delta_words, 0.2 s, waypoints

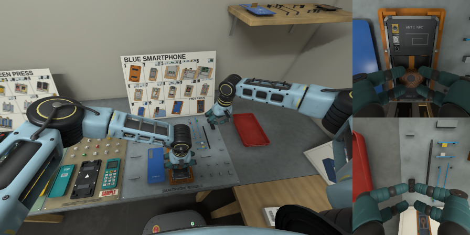R 203 523 407, 0 100 0, -99 0 -14, 8, tips 18 -12 109, 19 12 109, -19 12 109, -19 -13 109. L 14 582 218, 0 100 0, 99 0 12, 20, tips 19 19 107, 19 -17 106, -19 -17 106, -19 17 106. Base. Head -8 50. Camera 599, 0 77 64, 100 0 0

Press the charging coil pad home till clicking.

R right 0 open 1t500500500i500500500m500500500r500500500 L down 6 open 10t500504502i500493503m500493503r500506503 B500500500
